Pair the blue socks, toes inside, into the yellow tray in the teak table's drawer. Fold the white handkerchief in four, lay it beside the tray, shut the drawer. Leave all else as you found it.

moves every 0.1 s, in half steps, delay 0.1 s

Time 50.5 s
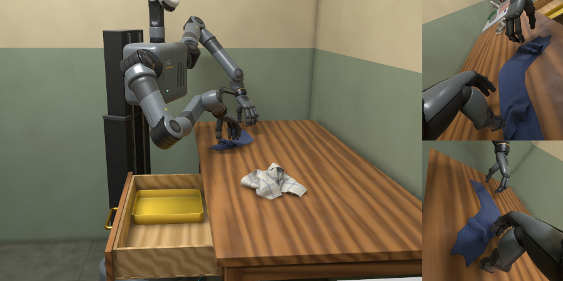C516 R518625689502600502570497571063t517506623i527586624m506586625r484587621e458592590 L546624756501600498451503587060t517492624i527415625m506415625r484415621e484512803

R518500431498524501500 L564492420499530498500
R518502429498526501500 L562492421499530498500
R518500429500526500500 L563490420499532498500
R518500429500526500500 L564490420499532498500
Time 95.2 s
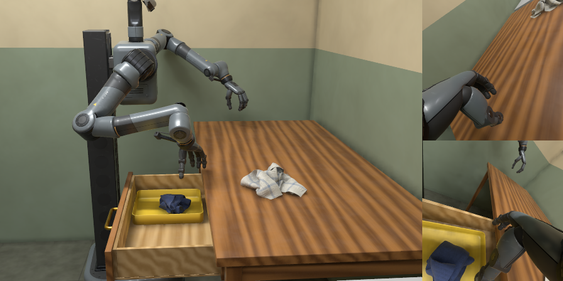C516 R485632613500600501541500591096t517484620i529609622m506610623r482610620e394593609 L531609774502600498414502551042t517482624i526424625m506423625r485424621e436527824

R593468542500514498500 L496498435
R590466548500514498500 L494498434500498500500
R585466553500512498500e578526492 L494496432500496500500
R580466559500512498500e577524498 L494498430500496500500
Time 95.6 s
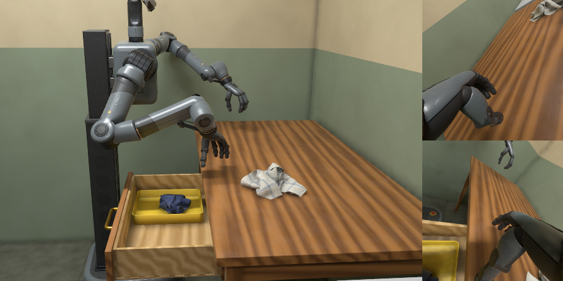C516 R505624624500600501549499587096t517484620i529609622m506610623r482610620e412599605 L530608759502600499413502548042t517482624i526424625m506423625r485424621e441530823

R575466564500514498500e577520500 L495498428
R571468565502514498500 L494496432500498500500
R571466567502514498500 L494496430500496500500
R570464571500514498500 L495496426498496500500
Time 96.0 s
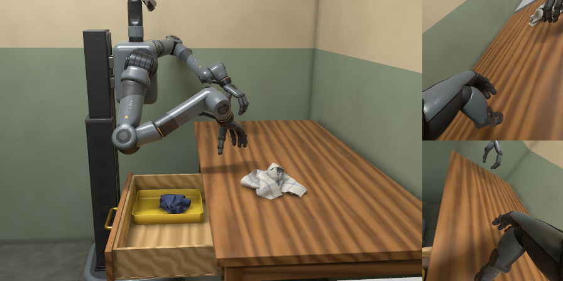C516 R522617638500600501558499581096t517484620i529609622m506610623r482610620e430603605 L528607743502600499411502546042t517482624i526424625m506423625r485424621e449536821

R570462573500514498500 L495496426498496498500
R570464573500514498500 L493496426
R549474552502510498500 L494498446500498500500e538512479
R519490521
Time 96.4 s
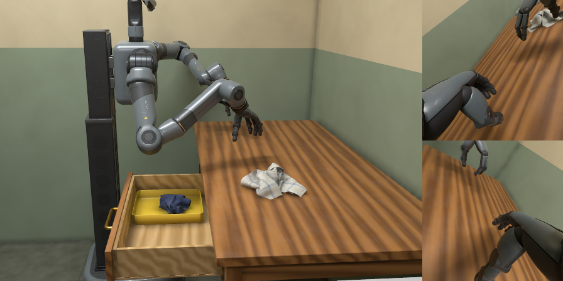C516 R536610653501600502566498575096t517484620i529609622m506610623r482610620e448604608 L528607729502600499410503544042t517482624i526424625m506423625r485424621e459541816

R500498502500500498500 L498498498
L498498500
hold
hold
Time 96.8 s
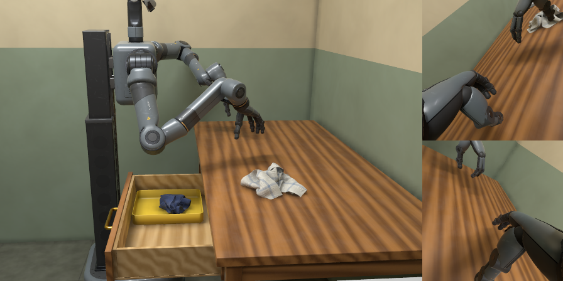C516 R536609654502600502566498575096t517484620i529609622m506610623r482610620e448604608 L527607728503600499410503544042t517482624i526424625m506423625r485424621e459541816

R502502500 L502500502
R502502500
hold
L500500500
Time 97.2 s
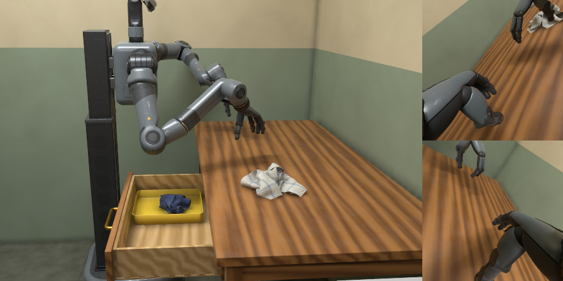C516 R536610654502600502566498575096t517484620i529609622m506610623r482610620e448604608 L527607728502600499410503544042t517482624i526424625m506423625r485424621e459540816

hold
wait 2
B499500504
B497500512
B494500521
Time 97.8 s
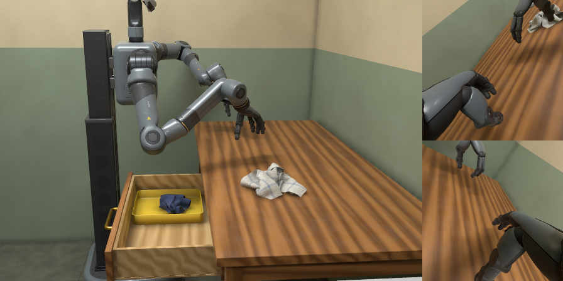C516 R537610654501600502565498576096t517484620i529609622m506610623r482610620e449604608 L527607729502600499410503544042t517482624i526424625m506423625r485424621e457540817

B492500530
L497498504 B490500536
R500500502 B488500543
B487499548
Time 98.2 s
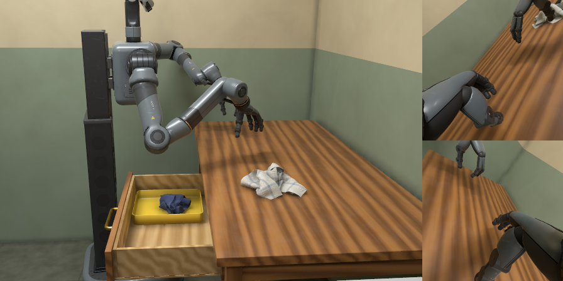C516 R536610666501600502558498581096t517484620i529609622m506610623r482610620e453604612 L520607740503600499406503535042t517482624i526424625m506423625r485424621e440540820

L498500499 B485499554
B483499560
R497498501 B482499565
R497498501 B481499569
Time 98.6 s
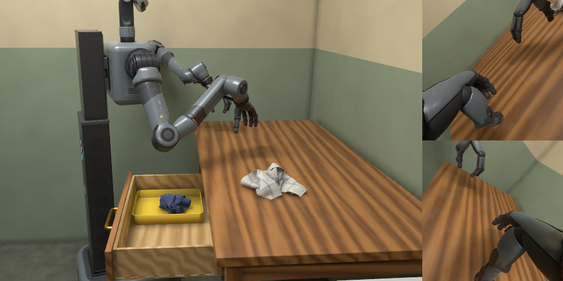C516 R533610687501600502543498590096t517484620i529609622m506610623r482610620e461604620 L504607757503600499402503519042t517482624i526424625m506423625r485424621e410540822

B480498573
L500500500 B479498577
B478498579
B477498579
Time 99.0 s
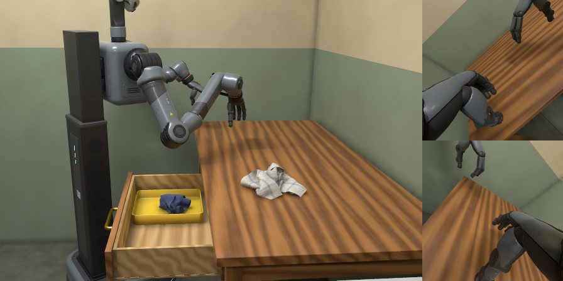C516 R523610713500600502521498598096t517484620i529609622m506610623r482610620e468604632 L479607775503600500400503496042t517482624i526424625m506423625r485424621e371540817

L498498499 B477498581
B477498581
R500500500 B478498581
B478498580
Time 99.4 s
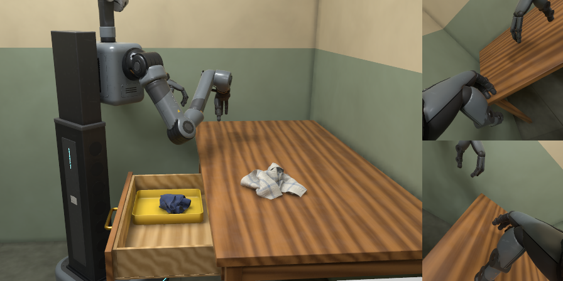C516 R505610739500600502496498600096t517484620i529609622m506610623r482610620e472604647 L447607787503600501404503471042t517482624i526424625m506423625r485424621e332540801

B478498578
B478498576
B479498572
B481498568
